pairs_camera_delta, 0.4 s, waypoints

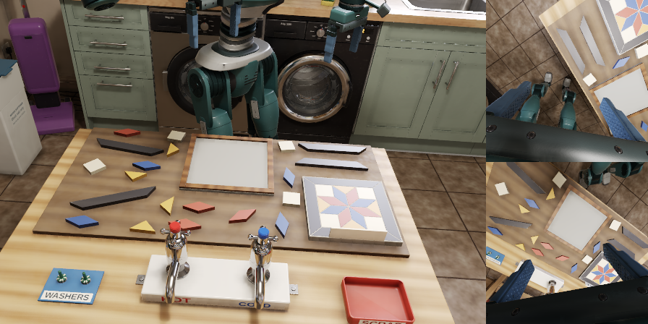R -65 -287 935, -5 79 61, 72 -40 57, 110. L 268 -299 1120, -5 79 61, -72 40 -57, 110. Base. Camera 1546, 5 -79 -61

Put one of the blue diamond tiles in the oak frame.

R: position x=-5 y=+48 z=-38 rotation rx=+3.6 ry=+19.1 rz=+10.2 | L: position x=+0 y=+0 z=+0 | base forward=+0 left=+0 turn_left=+0.0
